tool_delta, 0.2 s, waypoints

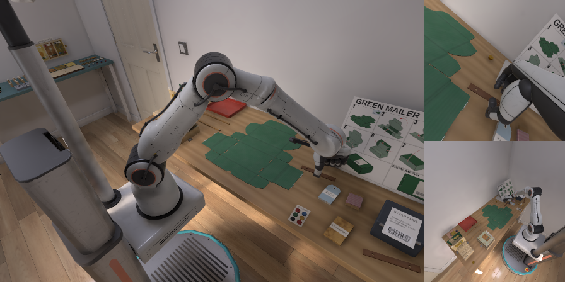R 384 726 699, 1 100 2, 63 -2 77, 16, tips 24 41 155, 25 93 156, 9 62 105, -14 57 94, -31 56 85. Base. Camera 749, -6 60 80, 99 10 0

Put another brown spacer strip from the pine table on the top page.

R498498505499500500499t500501500i500500500m500500500r500500500l500500500 B500500500
